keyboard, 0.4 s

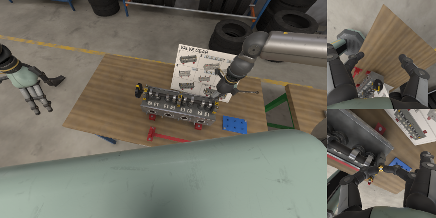R 294 583 357, 0 100 0, 89 0 46, 7, tips 0 -15 129, 23 90 139, 0 10 130, -23 89 139. L -504 463 310, -1 100 0, -29 0 96, 83, tips 0 52 145, 23 -102 130, 0 -49 146, -23 -102 129. Base. Camera 778, 0 90 44, 100 0 0

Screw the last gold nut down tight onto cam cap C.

R> r19 x7 index 0 1 -1 ring 0 1 -1
